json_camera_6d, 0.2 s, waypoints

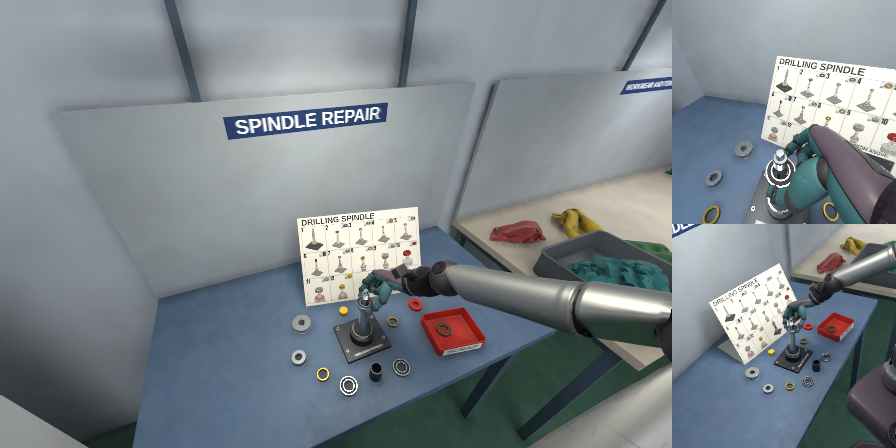R 80 208 723, -55 77 33, -31 -55 77, 26, tips 16 18 125, 15 73 125, 6 45 63, -10 43 56, -22 42 51. Base. Camera 765, 0 -81 -58
{"arm": {"position": [0.080, 0.208, 0.723], "rotation": [-0.779, -0.320, -0.540, -0.310, -0.552, 0.774], "gripper": 0.026, "thumb": [0.016, 0.018, 0.125], "index": [0.015, 0.073, 0.125], "middle": [0.006, 0.045, 0.063], "ring": [-0.010, 0.043, 0.056], "little": [-0.022, 0.042, 0.051]}, "base": [0.000, 0.000, 0.000]}

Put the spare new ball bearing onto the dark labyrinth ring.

{"arm": {"position": [0.080, 0.244, 0.749], "rotation": [-0.781, -0.318, -0.538, -0.309, -0.552, 0.774], "gripper": 0.011, "thumb": [0.017, 0.035, 0.121], "index": [0.017, 0.056, 0.122], "middle": [0.006, 0.044, 0.063], "ring": [-0.010, 0.042, 0.057], "little": [-0.021, 0.041, 0.052]}, "base": [0.000, 0.000, 0.000]}
